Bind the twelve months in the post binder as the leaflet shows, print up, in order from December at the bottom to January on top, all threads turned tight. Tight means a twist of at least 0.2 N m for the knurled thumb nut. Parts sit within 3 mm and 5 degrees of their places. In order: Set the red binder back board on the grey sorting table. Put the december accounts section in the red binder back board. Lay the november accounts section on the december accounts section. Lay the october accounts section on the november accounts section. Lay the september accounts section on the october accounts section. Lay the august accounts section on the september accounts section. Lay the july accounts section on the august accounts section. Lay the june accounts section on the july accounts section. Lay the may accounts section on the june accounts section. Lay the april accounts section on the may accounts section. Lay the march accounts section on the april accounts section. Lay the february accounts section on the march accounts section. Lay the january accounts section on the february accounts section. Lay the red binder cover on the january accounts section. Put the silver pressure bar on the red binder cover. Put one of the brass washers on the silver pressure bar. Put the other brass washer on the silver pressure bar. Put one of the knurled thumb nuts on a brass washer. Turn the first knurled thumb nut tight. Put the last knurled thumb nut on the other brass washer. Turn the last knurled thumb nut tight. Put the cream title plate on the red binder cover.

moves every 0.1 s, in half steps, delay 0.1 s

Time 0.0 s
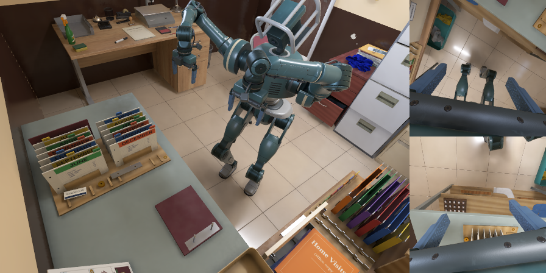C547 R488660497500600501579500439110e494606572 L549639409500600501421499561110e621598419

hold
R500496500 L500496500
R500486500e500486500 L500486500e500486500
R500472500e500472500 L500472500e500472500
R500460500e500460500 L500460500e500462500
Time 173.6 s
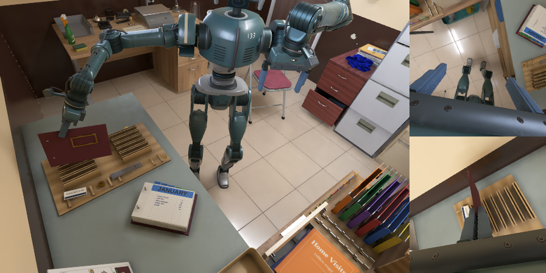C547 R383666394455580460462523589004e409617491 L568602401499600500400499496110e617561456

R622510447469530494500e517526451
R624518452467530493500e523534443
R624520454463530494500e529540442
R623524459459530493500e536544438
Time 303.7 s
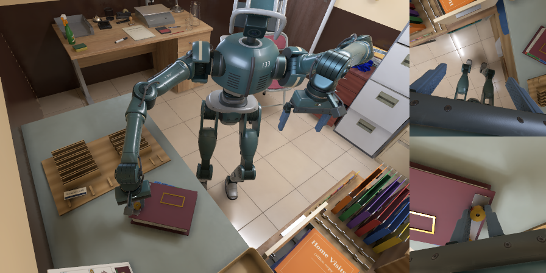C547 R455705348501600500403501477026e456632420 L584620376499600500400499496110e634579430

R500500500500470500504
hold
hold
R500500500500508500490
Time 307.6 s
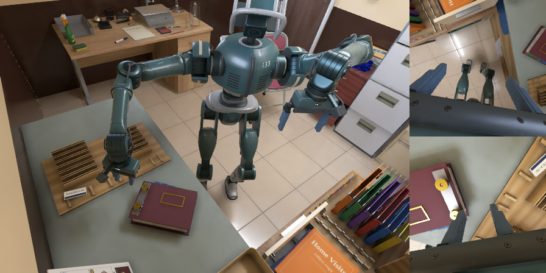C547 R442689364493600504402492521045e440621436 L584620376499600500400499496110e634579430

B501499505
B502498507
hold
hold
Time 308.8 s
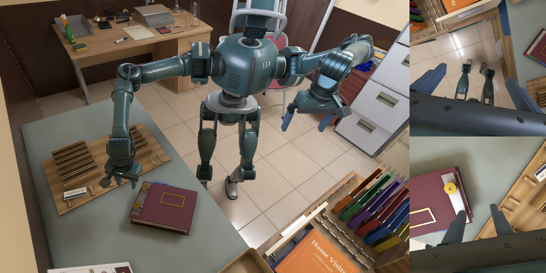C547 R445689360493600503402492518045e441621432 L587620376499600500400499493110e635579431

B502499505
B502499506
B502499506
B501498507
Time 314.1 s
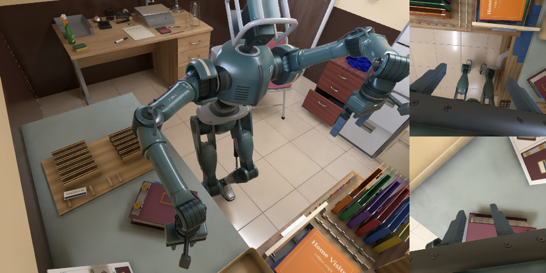C547 R499689309492600500403492479045e467621374 L624620379499600500410499455110e646579449

R417486544497526505500
R403486553495530505500
R394488557497534505500
R390492558497536505500
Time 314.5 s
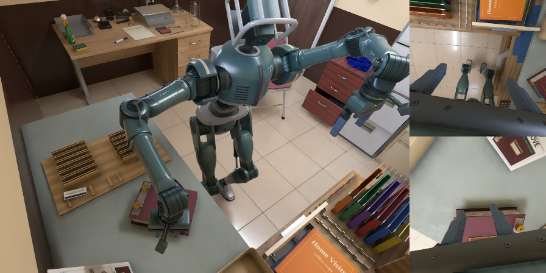C547 R483686318488599499401488497045e454622383 L624620379499600500410499455110e646579449

R390494560495534505500
R390496560495534504500
R388500561497534503500
R390504560497534503500
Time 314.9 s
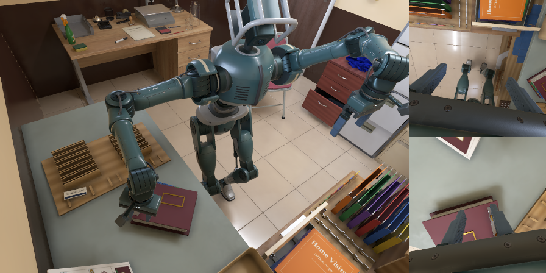C547 R460684330485599499404486523045e439628400 L624620379499600500410499455110e646579449

R392506560497534503500e466538578
R390508560495534504500e472538577
R391514562494536502500e479540572
R391516562496536501500e486536566
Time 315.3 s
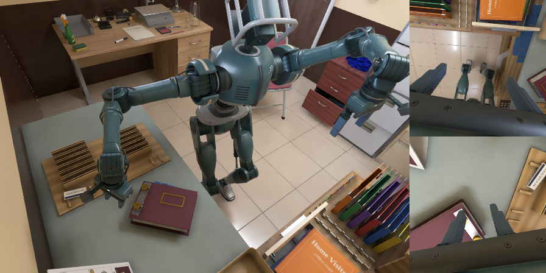C547 R437686343484599500413486546045e431636416 L624620379499600500411499455110e646579449

R392522560496538501500
R394526559494538502500
R401530555494538500500
R410534550495538497500e499518534
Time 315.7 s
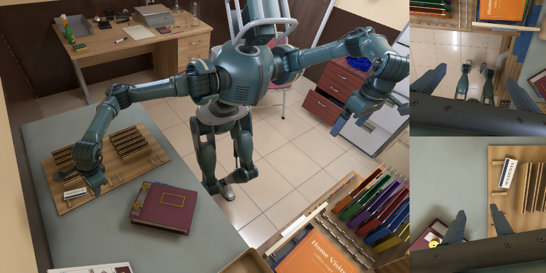C547 R414690356484599500429488569045e428642430 L624620379499600500410499455110e646579449

R428536539496536499500e502520520
R446538530496532499500
R468534519498526499500
R483530513498520499500
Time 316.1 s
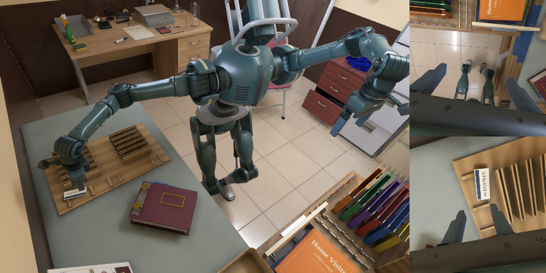C547 R398698364486599501450492586045e428645435 L624620379499600500411499455110e646579449

R493518504498512499500
hold
hold
hold
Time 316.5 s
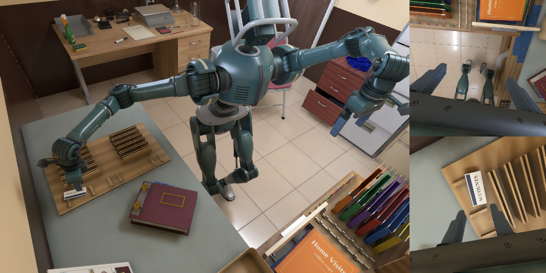C547 R395702366487599501458493591045e429646436 L624620379499600500410499455110e646579449

hold
R496526501498500499500
R490550503
R488558503
R492550500e504514493
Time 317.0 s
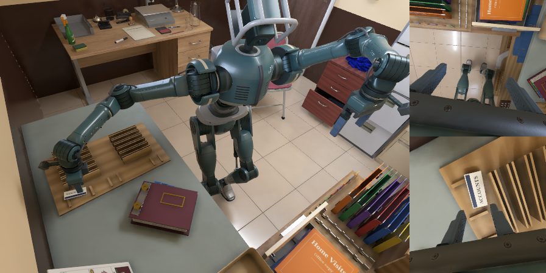C547 R395707367488599500458495591045e429647436 L624620379499600500410499455110e646579449

R496540499e505514495
R496532499e505512495
R496524499
R498520501
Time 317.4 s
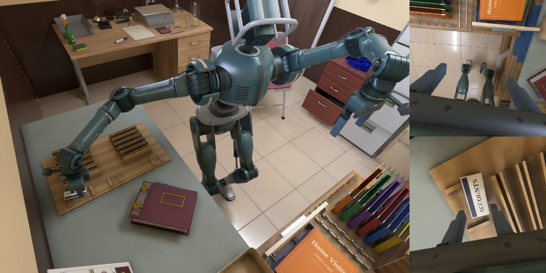C547 R393716366488599500458495591045e430649434 L624620379499600500410499455110e646579449

hold
R500504500
hold
R500500500500500500460
R500498500500500500460
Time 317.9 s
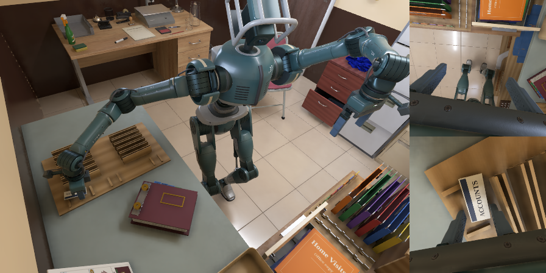C547 R393719366488599500458495591045e430650433 L624620379499600500410499455110e646579449

R500500500500500500460
R500500500500500500464
hold
hold
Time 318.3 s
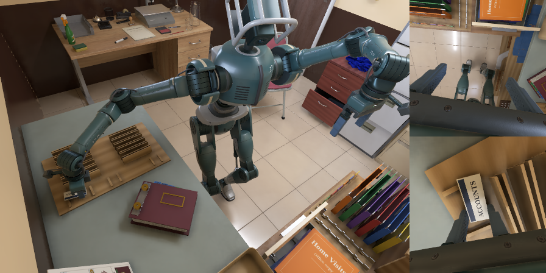C547 R393719366488599500458495591035e430650433 L624620379499600500410499455110e646579449

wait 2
R502486499
R504468499
R504446501
R503436497499498498500e496486507
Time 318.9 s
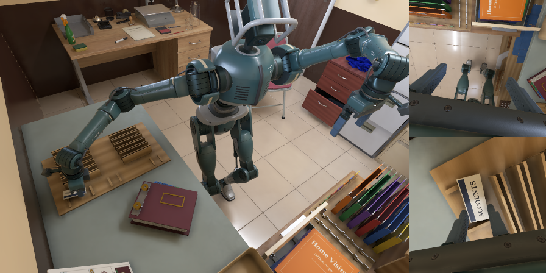C547 R394714366488599500458495591035e429649434 L624620379499600500411499455110e646579449

R510446476501480498500e498488486
R521466450504462499500
R542490420504448501500
R562504403504440499500
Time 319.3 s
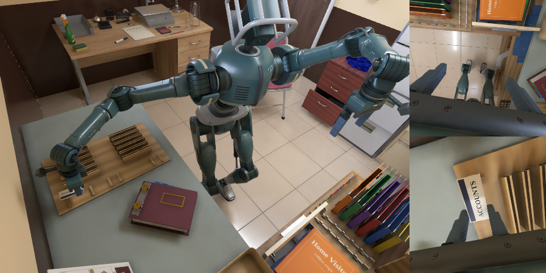C547 R397705359489599499442494581035e429646432 L624620379499600500410499455110e646579449

R579506405504436499500e514474425
R587502419504436499500e515468442
R593496438502436499500e510464454
R598494456504436499500e508466469
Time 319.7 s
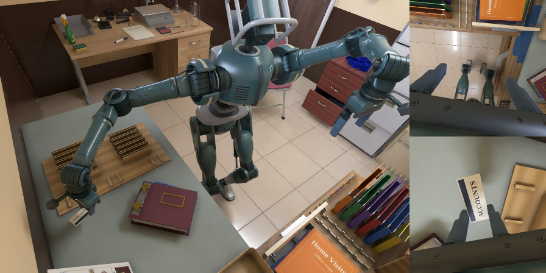C547 R414706341490599497411492546035e431639416 L624620379499600500410499455110e646579449

R600490472504436499500e505478482
R602486486504436499500
R600480501504436499500
R599478511504436499500
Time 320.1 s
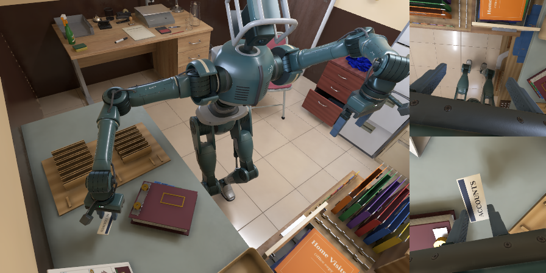C547 R435703336492600495400492500035e433634412 L624620379499600500410499455110e646579449

R596478525504436499500
R594478531504436499500
R591478536502436499500
R589478541502438499500
